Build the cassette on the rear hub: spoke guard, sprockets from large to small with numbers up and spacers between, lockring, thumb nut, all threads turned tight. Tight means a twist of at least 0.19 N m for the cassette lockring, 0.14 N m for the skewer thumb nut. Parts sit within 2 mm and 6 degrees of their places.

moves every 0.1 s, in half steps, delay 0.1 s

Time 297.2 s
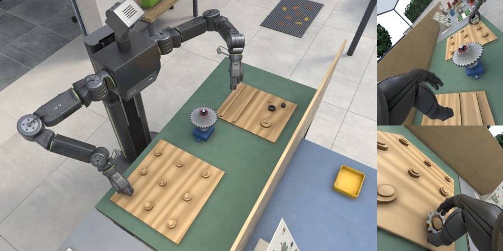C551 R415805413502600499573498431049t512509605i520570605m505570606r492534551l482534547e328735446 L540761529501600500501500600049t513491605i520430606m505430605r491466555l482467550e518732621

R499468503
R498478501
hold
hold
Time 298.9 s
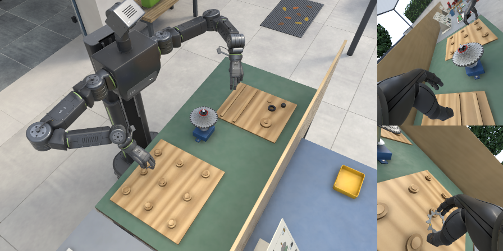C551 R444786439502600499591498459048t513509605i520570605m505570606r492534551l482534547e347734432 L540761529501600500501500600049t513491605i520430606m505430605r491466555l482467550e518731621

R595446592500466500500e622476448 Le499500498
R595446592500468500500e629474456
R595444592499468498500e634470467
R595444592499468498500e637468477
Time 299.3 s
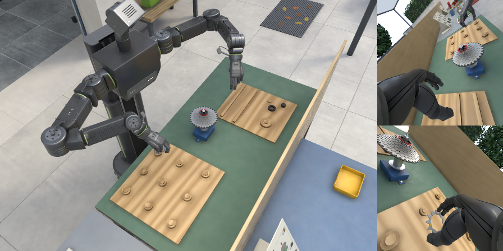C551 R458778452502600499596498474048t513509605i520570605m505570606r492534551l482534547e366730425 L540761529501600500500500600049t513491605i520430606m505430605r491466555l482467550e518731621

R596446591499468498500e638460487
R596446594500468500500e640460498
R595446592500468500500
R595444592500468500500
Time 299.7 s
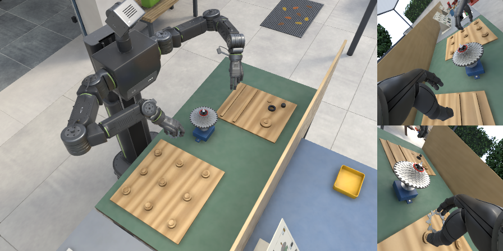C551 R473770466501600499600498491048t513509605i520570605m505570606r492534551l482534547e388724423 L540761529501600500500500600049t513491605i520430606m505430605r491466555l482467550e518732621

R595444592499468498500
R593452589501470497500
R589464586501474497500
R585480582502482499500
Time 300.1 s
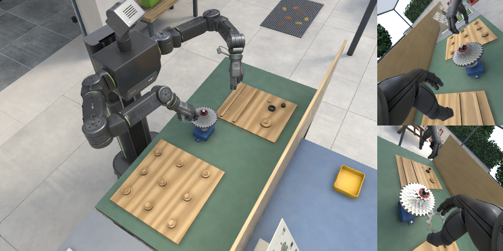C551 R490762482501600499600499509048t513509605i520570605m505570606r492534551l482534547e408719428 L540761529501600500500500600049t513491605i520430606m505430605r491466555l482467550e518732621

R579494576
R570508567
R559518555501498497500
R540528537
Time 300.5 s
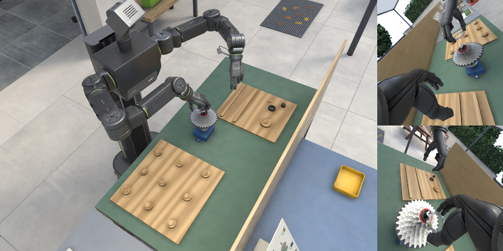C551 R501762492501600499599499512048t513509605i520570605m505570606r492534551l482534547e423719435 L540761529501600500500500600049t513491605i520430606m505430605r491466555l482467550e518732621

R523536522
R509542509e514516506
R501540502e508516502
R498528501
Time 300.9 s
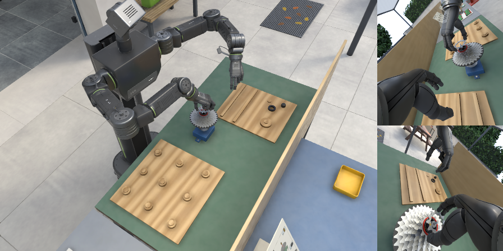C551 R504768494502600499599498512048t513509605i520570605m505570606r492534551l482534547e427721437 L540761529501600500501500600049t513491605i520430606m505430605r491466555l482467550e518731621

hold
hold
hold
hold
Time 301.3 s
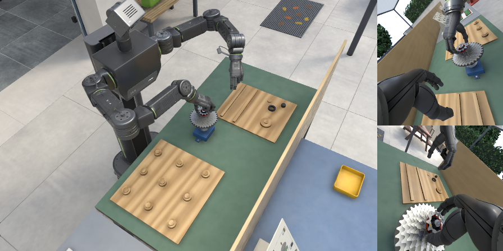C551 R504771495502600499599498512048t513509605i520570605m505570606r492534551l482534547e427722437 L540761529501600500500500600049t513491605i520430606m505430605r491466555l482467550e518731621

hold
hold
R495500498t499505500m501498499
hold
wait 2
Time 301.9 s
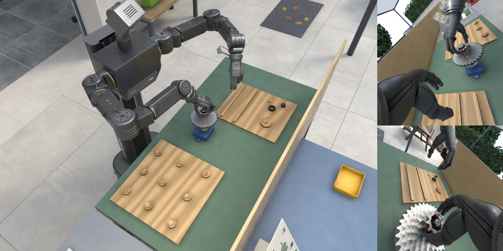C551 R504771494502600499599498512049t512509605i520570605m506570605r492534551l482534547e427722437 L540761529501600500501500600049t513491605i520430606m505430605r491466555l482467550e518731621

hold
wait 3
R496502497504502503500t501505500
R496504497506504503500
R496506497
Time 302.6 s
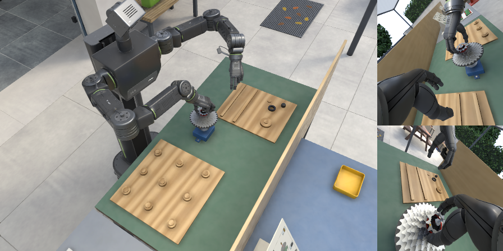C551 R504771494501600501599499511049t512509605i520570605m506570605r492534551l482534547e427723437 L540761529501600500501500600049t513491605i520430606m505430605r491466555l482467550e518731621

hold
R496504500
hold
hold
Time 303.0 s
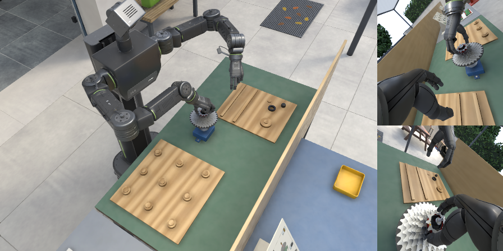C551 R504772494500600502599499510049t512509605i520570605m506570605r492534551l482534547e427724437 L540761529501600500501500600049t513491605i520430606m505430605r491466555l482467550e518731621

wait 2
Rt501502500i500499500m500499500
Rt501500500i500499500m500499500
Rt500499500i500501500m500501500
Rt499498500i500502500m500502500
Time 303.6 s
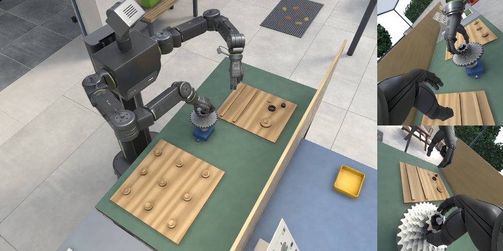C551 R504772494500600502599499510050t513508605i520570605m506570605r492534551l482534547e427724437 L540761529501600500501500600049t513491605i520430606m505430605r491466555l482467550e518731621

Rt499498500i500503500m500503500
Rt500497500i500503500m500503500
Rt500497500i500504500m500503500r500500502l500500501
hold
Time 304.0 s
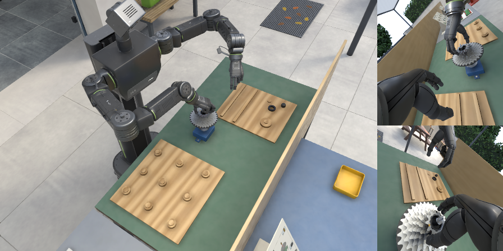C551 R504772494500600502599499510058t512504605i520575605m506574605r492534552l482534547e427724437 L540761529501600500501500600049t513491605i520430606m505430605r491466555l482467550e518731621

Rm499502500l500500501
Rr500500502l500500501
R497496499l500500501
R497490499l500500501
R497484499r500500501
R497480499
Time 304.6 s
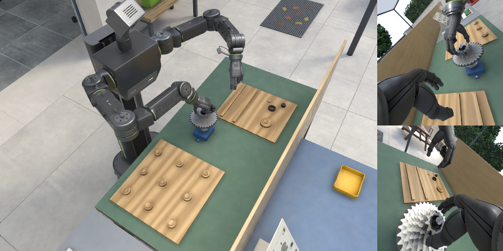C551 R504771494500600502599499510059t512504605i520576605m505576605r492534555l482534549e427723437 L540761529501600500501500600049t513491605i520430606m505430605r491466555l482467550e518731621

R497482499
Rl500499501
hold
hold
